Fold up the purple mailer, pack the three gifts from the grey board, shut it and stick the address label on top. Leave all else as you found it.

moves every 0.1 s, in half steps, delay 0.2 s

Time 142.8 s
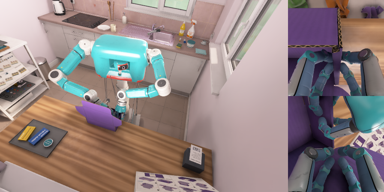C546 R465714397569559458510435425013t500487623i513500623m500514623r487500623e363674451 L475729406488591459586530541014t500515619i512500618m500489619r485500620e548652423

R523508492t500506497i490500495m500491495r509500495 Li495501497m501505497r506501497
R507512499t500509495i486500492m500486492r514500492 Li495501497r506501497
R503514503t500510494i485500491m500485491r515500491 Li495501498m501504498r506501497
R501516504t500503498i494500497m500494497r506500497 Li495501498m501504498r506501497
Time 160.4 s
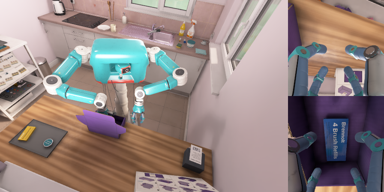C546 R449719400500600500415500447088t500449623i551500623m500551623r450500623e378651410 L511714396501591458569530566048t500530623i530500623m500469623r469500623e575640439

R439464537t500492500i509500500m500509500r491500500e439466520
R407482540501498501500
R395492538
R391494536501496499500t500498500
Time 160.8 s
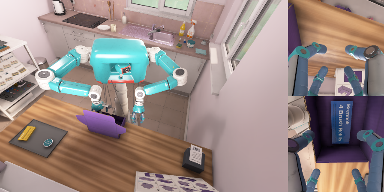C546 R439711406500600499415500447099t500444623i556500623m500556623r444500623e370645412 L511714396501591458569530566048t500530623i530500623m500469623r469500623e575640439

R391496531
R388498528501496501500
R389498527501496501500
R391496525501496501500
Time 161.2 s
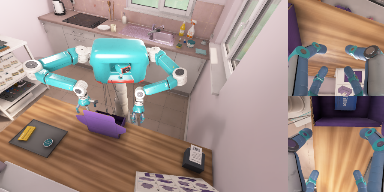C546 R415710413500600500417500445105t500441623i559500623m500559623r441500623e348640426 L511714396501591458569530566048t500530623i530500623m500469623r469500623e575640438

R389498521500496500500
R394500511501496499500
R401506479501496501500
R410512445501496501500
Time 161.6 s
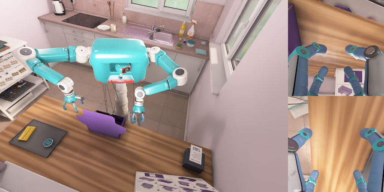C546 R387711417500600500419500442105t500441623i559500623m500559623r441500623e329630452 L511714396501591458569530566048t500530623i530500623m500469623r469500623e575640438

R413516431500496500500
R411516431500496500500
R413516434500496500500
R415516432500496500500
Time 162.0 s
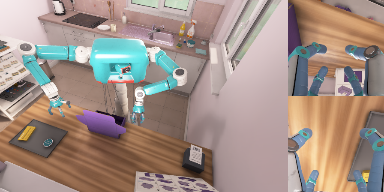C546 R370714405500600500420500440105t500441623i559500623m500559623r441500623e328629456 L511714396501591458569530566048t500530623i530500623m500469623r469500623e575640439

R415516432500496500500e509514475
R415516432499496501500
R413514428499496501500 L499498501
R413514431500496500500
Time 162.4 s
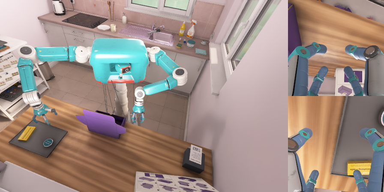C546 R351718390500600501422501437105t500441623i559500623m500559623r441500623e329632453 L511714396501591458569530566048t500530623i530500623m500469623r469500623e575640439

R415514432497496500500
R420512438499496501500
R448506461
R483500488
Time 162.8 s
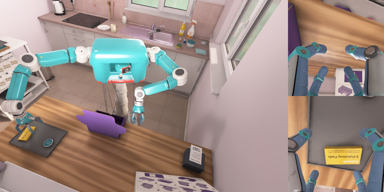C546 R332722374500600500424500435105t500441623i559500623m500559623r441500623e333640443 L511714396501591458569530566048t500530623i530500623m500469623r469500623e575640438

hold
hold
R499498501
hold
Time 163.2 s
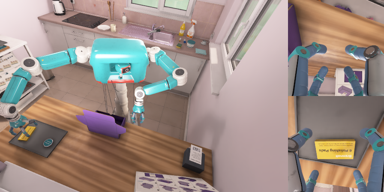C546 R328723371500600500424500435105t500441623i559500623m500559623r441500623e336644438 L511714396501591458569530566048t500530623i530500623m500469623r469500623e575640438

R487514498t500503500i497500500m500498500r503500500
R463546497t500508500i491500501m500492501r509500501
R456562495t500502500i498500500m500498500r502500500
R476550495t500505501i492500501m500492501r508500501
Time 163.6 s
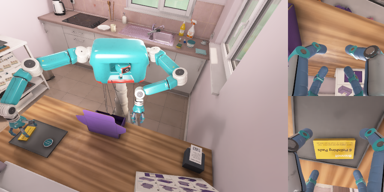C546 R325726370500600500424500435103t500442623i558500623m500558623r442500623e337645438 L511714396501591458569530566048t500530623i530500623m500469623r469500623e575640438

R494532500t500498500i503500500m500502500r497500500
R500526503m500502499
R501522501i504500499r496500499
hold
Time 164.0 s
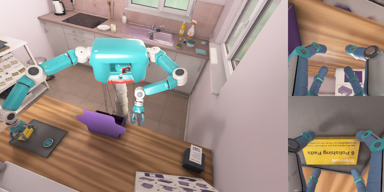C546 R321736370500600501424500435095t500445624i554500624m500554624r446500624e341655434 L511714396501591458569530566048t500530623i530500623m500469623r469500623e575640438

R500500500m500501500
Rt500505500i497500500m500496500r503500500
Rt500514500i489500500m500488500r511500500
Rt500512500i488500500m500488500r512500500
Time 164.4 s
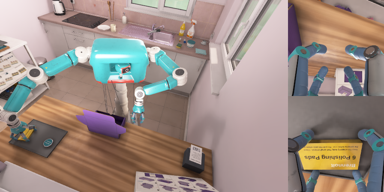C546 R321739369500600500424500435099t500444623i556500623m500556623r444500623e342657433 L511714396501591458569530566048t500530623i530500623m500469623r469500623e575640438

Ri488500500m500488500r512500500
Rt500495500i498500500m500497500r503500500
Rt500501500i492500500m500491500r510500500
Rt500507499i485500498m500484498r516500498
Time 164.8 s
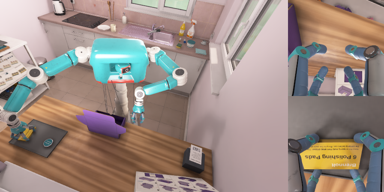C546 R321739369500600500424500435082t500452624i548500623m500548623r451500623e342657433 L511714396501591458569530566048t500530623i530500623m500469623r469500623e575640438

Rt500510499i484500498
Ri484499498
Ri484499499r513499499
Ri484499499r513499499
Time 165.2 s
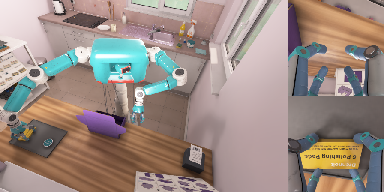C546 R321739369500600500424500435080t500453623i547500623m500546623r454500623e342657433 L511714396501591458569530566048t500530623i530500623m500469623r469500623e575640438

Ri484499499r513499499
Ri484499498r513499498
R500494503i484498498r513498498
R500472503i484498498r513498498
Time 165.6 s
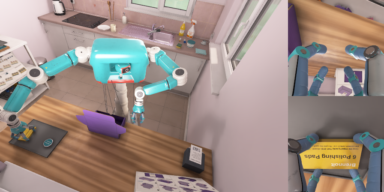C546 R321739369500600500424500435080t500453623i547500623m500546623r454500623e342657433 L511714396501591458569530566048t500530623i530500623m500469623r469500623e575640438

R503444503499498499500i485498498r513498499
R515420507499492499500i485498498m501486498r513498499e471438522
R532412513500486500500i485498498m501486498r513498499e471426528
R553434535501478501500i485497498m501486498r514497499e467436546
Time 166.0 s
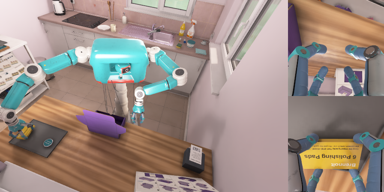C546 R321731370500600500425500434080t500453623i547500623m500546623r454500623e340653435 L511714396501591458569530566048t500530623i530500623m500469623r469500623e575640438

R571468559500474500500i485497498m501486498r514497499e464450555
R582482571501472499500i485497499m501486499r513497499
R584482572501470499500i485497498m501486498r513497498
R585484571501470499500i485496498m501486498r513496498
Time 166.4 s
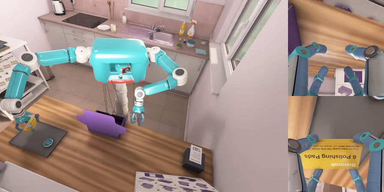C546 R334719379499600500438499422080t500453623i547500623m500546623r454500623e332639445 L511714396501591458569530566048t500530623i530500623m500469623r469500623e575640438

R585484571501472499500i484496498m501486498r513496498
R581482569501472499500i484496498m501486498r513496499
R581482569501470499500i484496498m501486498r513496499
R584482569501470499500i484496498m501486498r513496499
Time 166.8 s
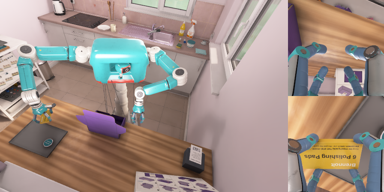C546 R353716394499600500457500410080t500453623i547500623m500546623r454500623e328631454 L511714396501591458569530566048t500530623i530500623m500469623r469500623e575640438

R584484569500472500500i484496498m501486498r513496499
R582484568500472500500i484496499m501487499r513496499
R582482565501472499500i484496498m501487499r513496499
R588486545501470499500i484496498m501487499r513496499
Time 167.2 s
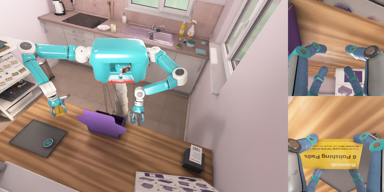C546 R374712411499600499481499402080t500453623i547500623m500546623r454500623e327628458 L511714396501591458569530566048t500530623i530500623m500469623r469500623e575640438

R596490521501466499500i484496498m501487498r513495499e526524435
R600496497500464500500t500509499i484495498m501487498r513495499
R605498482500464500500i484495498m501487499r513495499
R608498479501464499500i484495498m501487499r513495499
